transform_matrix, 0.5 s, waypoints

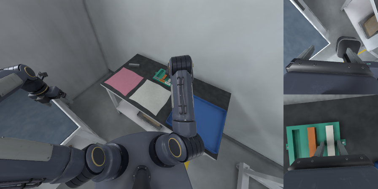R 644 -411 794, 30 -30 -91, -71 -71 0, 42. L 384 410 991, 0 0 -100, 0 -100 0, 110. Base. Camera 43 -12 1474, 55 -9 -83, -17 -99 0
right matrix: 0.641 -0.708 0.297 0.644 -0.640 -0.706 -0.303 -0.411 0.424 0.004 -0.905 0.794; gripper: 0.042
left matrix: 1.000 0.000 -0.002 0.384 0.000 -1.000 0.000 0.410 -0.002 0.000 -1.000 0.991; gripper: 0.110
base: 0.000 0.000 0.000

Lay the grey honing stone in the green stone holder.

right matrix: 0.848 -0.420 0.324 0.616 -0.390 -0.907 -0.156 -0.384 0.359 0.006 -0.933 0.841
left matrix: 0.984 -0.117 0.135 0.434 -0.116 -0.993 -0.015 0.383 0.136 -0.001 -0.991 0.966; gripper: 0.070
